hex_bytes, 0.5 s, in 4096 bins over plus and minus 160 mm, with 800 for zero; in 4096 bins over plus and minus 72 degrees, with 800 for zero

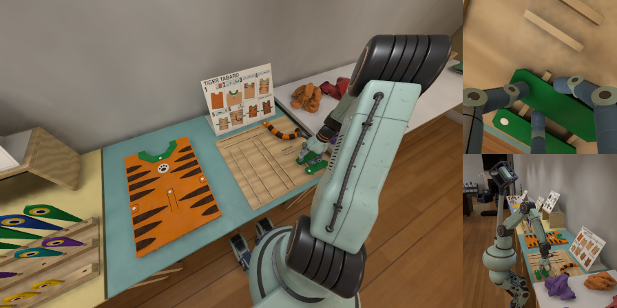R 376 665 432, -15 99 -7, 88 17 45, 37, tips 0 -23 144, 26 11 146, -25 12 146. Base. Head -28 55. Camera 692, 0 82 57, 100 0 0

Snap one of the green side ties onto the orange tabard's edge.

8834BF6478047CC6EDD7C800800800800800800800800800800800800800800
